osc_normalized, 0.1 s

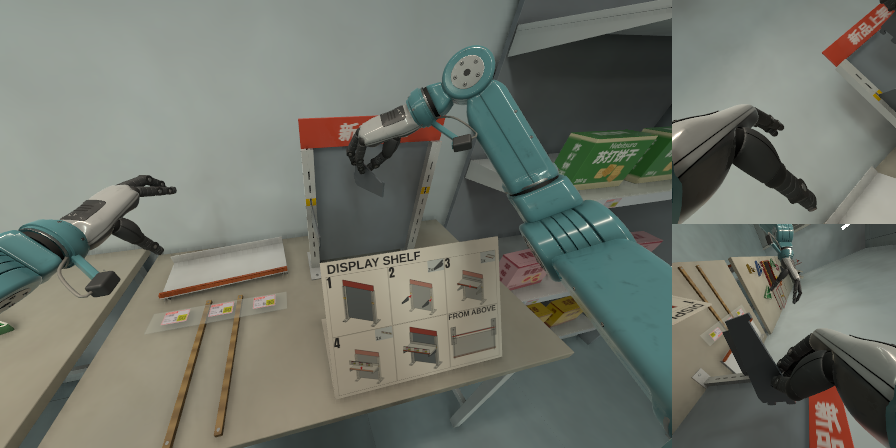R 611 -178 413, 47 9 -88, 8 99 15, 0, tips 17 40 123, 22 52 125, 4 57 124. L 582 231 353, 68 -19 -71, -68 19 -71, 96, tips 15 12 123, 21 -106 124, 4 -106 125. Base. Head -12 35. Camera 167 -19 589, 80 -17 -57, -21 -98 0

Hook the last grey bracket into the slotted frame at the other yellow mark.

[0.000, 0.000, 0.000, 0.000, 0.000, 0.000, 1.00, 0.000, 0.000, 0.000, 0.000, 0.000, 0.000, 0.000, 0.000, 0.000, 0.000, 0.000, 0.000, 0.000, 0.000, 0.000, -1.00, 0.000, 0.000, 0.000, 0.000, 0.000, 0.000, 0.000, 0.000, 0.000, -0.007, -0.172, 0.000, 0.000, 0.000]
